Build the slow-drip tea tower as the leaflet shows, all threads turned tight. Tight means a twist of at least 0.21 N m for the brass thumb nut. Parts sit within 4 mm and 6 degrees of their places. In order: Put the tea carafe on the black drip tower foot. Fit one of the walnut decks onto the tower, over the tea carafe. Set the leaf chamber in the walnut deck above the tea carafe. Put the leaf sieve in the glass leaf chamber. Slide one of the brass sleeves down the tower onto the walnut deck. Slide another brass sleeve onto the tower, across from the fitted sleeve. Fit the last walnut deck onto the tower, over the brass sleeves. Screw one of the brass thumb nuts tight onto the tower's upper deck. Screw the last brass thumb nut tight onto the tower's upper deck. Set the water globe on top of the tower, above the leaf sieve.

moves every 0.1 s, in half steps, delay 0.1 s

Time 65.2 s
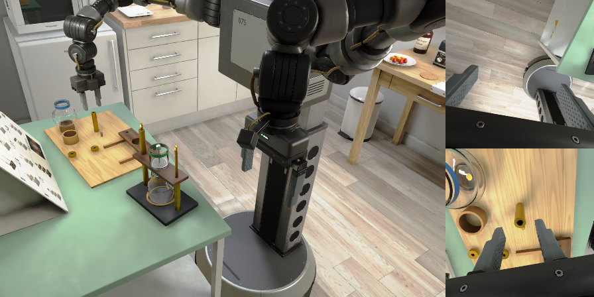C535 R383678564500600500571500570042e409580612 L524614384500600500439500580110e583530403

R500544500
R500542500
R500532500500500500460
R500520500500500500460
R500510500500500500460
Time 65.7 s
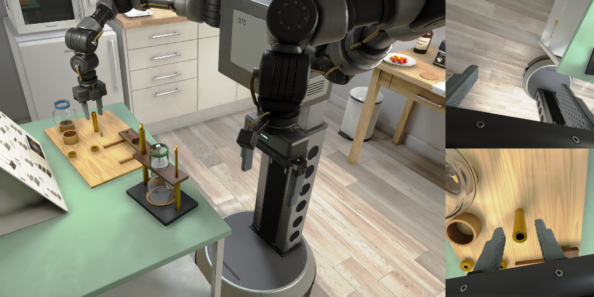C535 R383688564500600500571500570037e408586609 L524614384500600500439500580110e583530403

R502504500500500500470
hold
hold
R500500500
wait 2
R500480500
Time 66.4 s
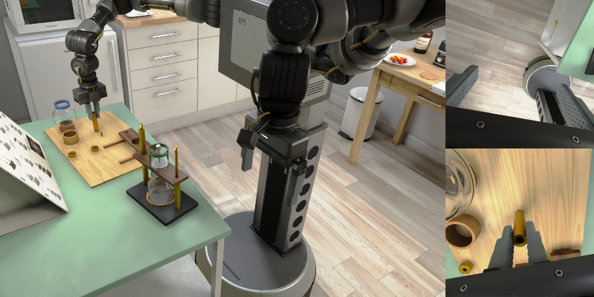C535 R383689564500600500571500570017e408586609 L524614384500600500439500580110e583530403

R502456500
R505426495
R512406486
R531406463e503452493
R550420440e498454474
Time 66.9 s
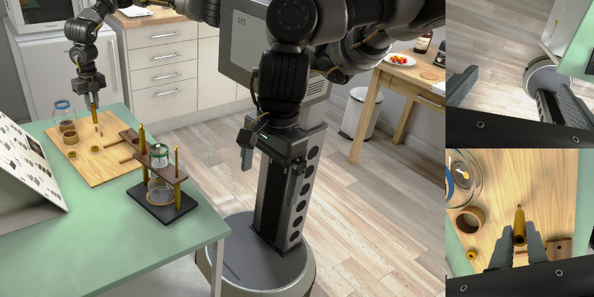C535 R384676563500600500571500570017e409580612 L524614384500600500439500580110e583530403

R562436424e494458456
R567444419
R569448417
R569448417e496454430
R569450419e501444423
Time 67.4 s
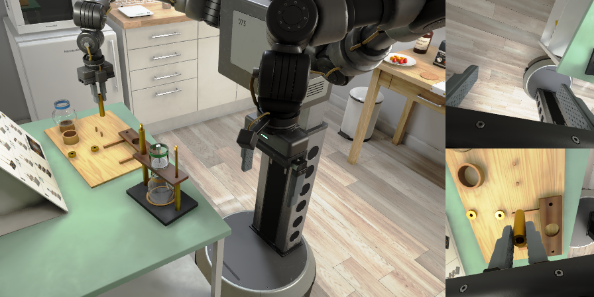C535 R400659544500600500571500570017e408567598 L524614384500600500439500579110e583530404

R571448419e505446422
R571448417e507456422
R571448417e511458420
R567450419e518454415
R569450419e528442413
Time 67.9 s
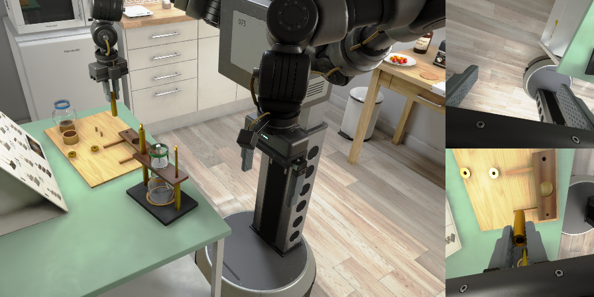C535 R416647525500600500571500570017e409557582 L524614384500600500439500580110e583530404

R569448417e536440412
R569448417e538448414
R569448417500500500500
R569450419
R569456419
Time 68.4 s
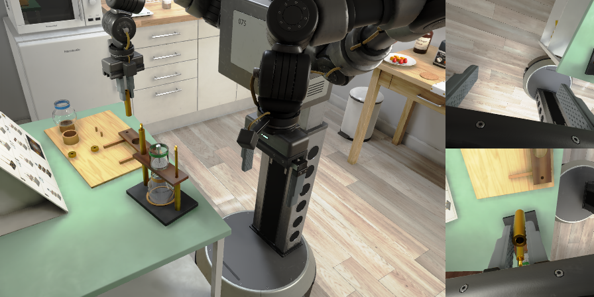C535 R433634505500600500571500570017e418544561 L524614384500600500439500579110e583530404

R571462417
R572472413
R576482410
R576492410
R576498410e568500411
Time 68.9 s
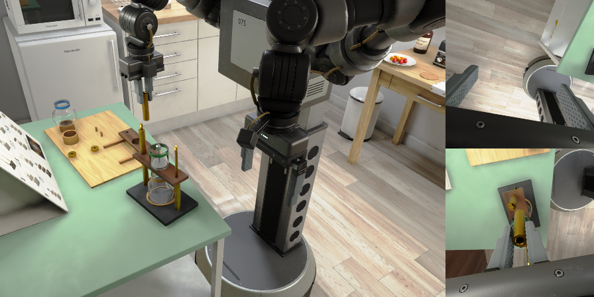C535 R451626484500600501571500570017e430540539 L524614384500600500439500580110e583530404

R574500412e571502417
R569502419e570506425
R552504440
R534508459
R515506480
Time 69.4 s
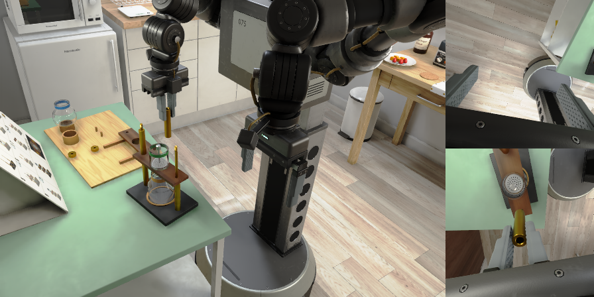C535 R470627462500600501571500570017e448541518 L525614384500600500439500580110e583530404

hold
hold
R500498502
hold
hold
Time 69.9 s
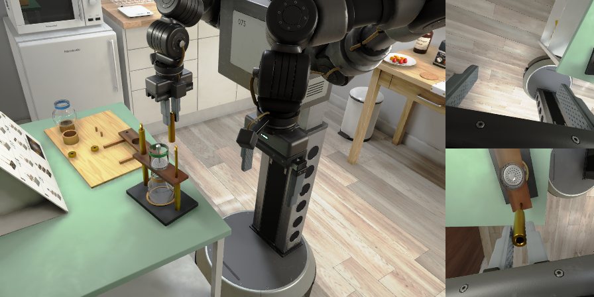C535 R471627461500600500571500570017e449542517 L524614384500600500439500580110e583530404

R507500495
R512500488
R514502486
R512504488
R507506493
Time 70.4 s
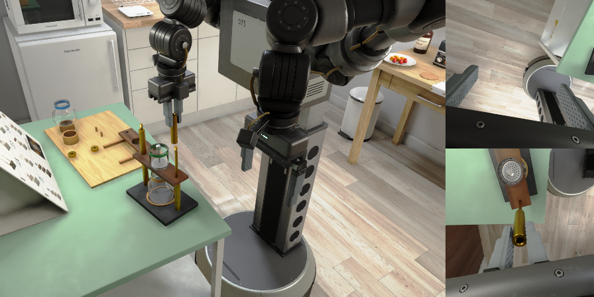C535 R473628459500600500571500570017e451542515 L524614384500600500439500580110e583530404

R502510500
R498512502
R498512502
R500514500
R502518500
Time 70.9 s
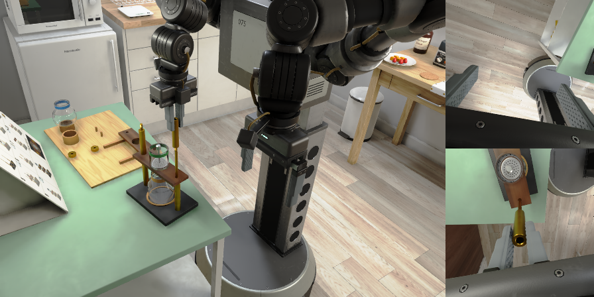C535 R473630458500600500571500570017e451544514 L524614384500600500439500580110e583530404

R502526500
R500534500
R498548502
R498560502
R500566502
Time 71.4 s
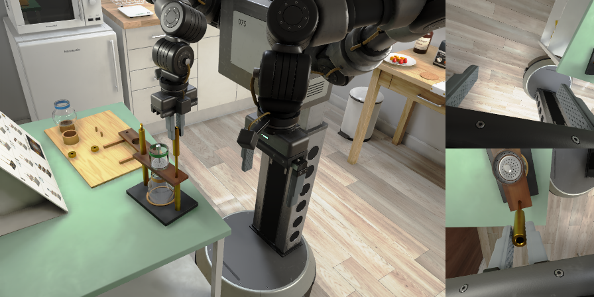C535 R474638458500600500571500570017e449549512 L524614384500600500439500580110e583530404

R500566500
R500558500
R500548500
R500534502
R500522500
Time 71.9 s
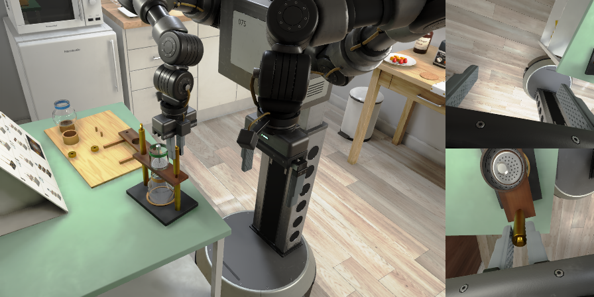C535 R473653458500600500571500570017e448559508 L524614384500600500439500580110e583530404

R500512502
R500504500
hold
hold
R500502500500500500516
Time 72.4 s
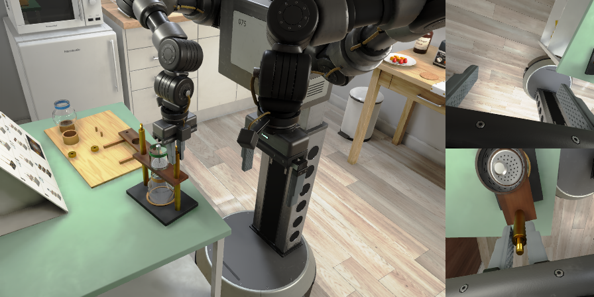C535 R474656458500600500571500570017e447561508 L524614384500600500439500580110e583530404

hold
hold
hold
R500496502
R500478502
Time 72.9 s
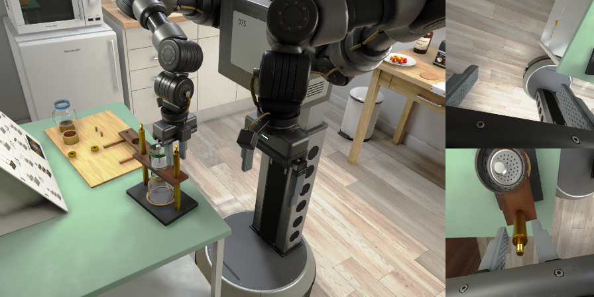C535 R474657458500600500571500570033e447561508 L524614384500600500439500580110e583531404

R496458503
R484438512
R466436527
R440468549500502500500
R423510566
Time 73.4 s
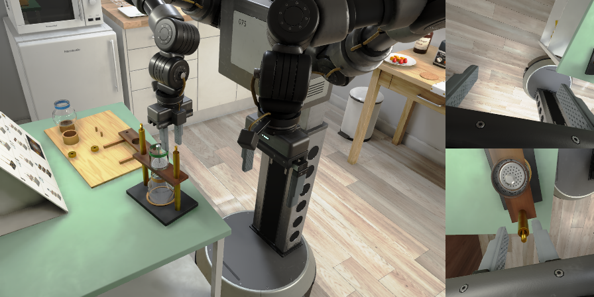C535 R467645463500600500572500570033e442553515 L525614384500600500439500580110e583530404

R416538575
R416544579502502500500
R425544584500504500500e433518570
R434546588500504500500e438520574
R443548595e441524577
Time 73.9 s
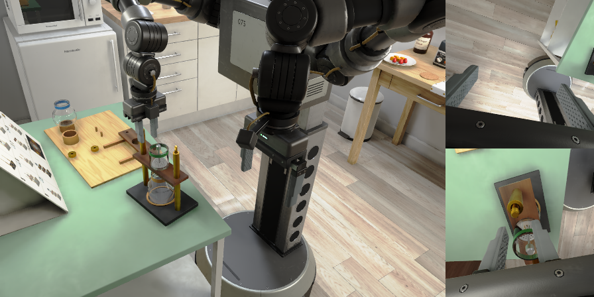C535 R448655483500600500573500568033e424557532 L524614384500600500439500580110e583530404

R447550597500502500539e446528577
R454550600
R460552601502504500500
R470554601
R477560602
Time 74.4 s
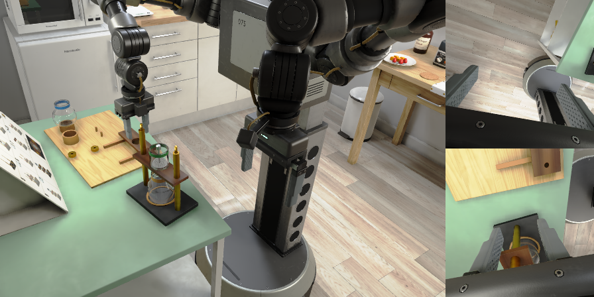C535 R437668507500600500575500566063e412566552 L524614384500600500439500580110e583530404

R486568597500502500500
R491578590
R496582581500502500500e476582568
R497578573e482582567
R498562557e488570556
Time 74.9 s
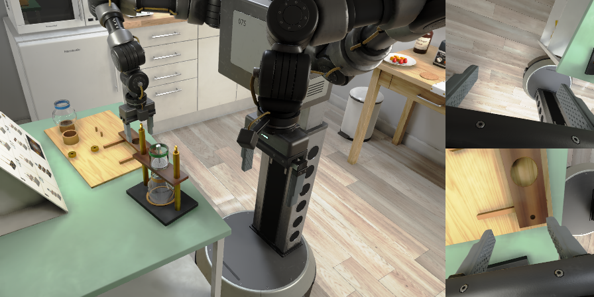C535 R434685527500600500576500566072e406579567 L524614384500600500439500580110e583530404

R498542541e496554545
R499522520500502500500e498534529
hold
hold
hold
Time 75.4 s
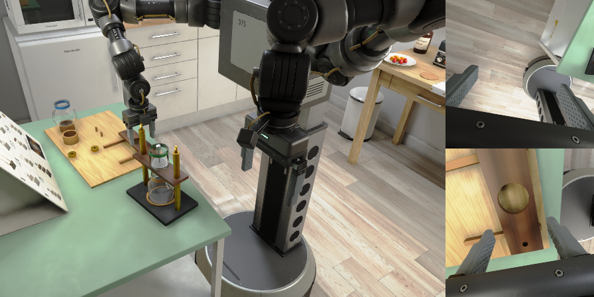C535 R434693535500600500576500565072e405590577 L524614384500600500439500580110e583531404

hold
R495514507
R492530511
R494540511500498500500
R497536505
